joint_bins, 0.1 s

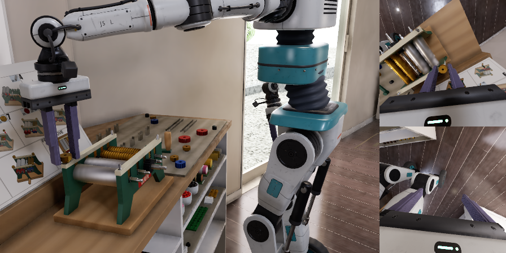R joints 54 57 -124 104 -111 40 -129, 164 -278 616, -30 14 -94, 4 -99 -16, 128. L joints 64 83 -75 32 98 -82 120, 270 793 895, 0 0 -100, 14 99 0, 34. Torso joints 388. Base. Camera -351 1224 1175, 54 -79 -30, -83 -56 -2

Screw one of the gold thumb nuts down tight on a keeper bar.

128 128 128 128 128 128 128 255 126 128 130 129 128 128 165 67 128 128 128 128
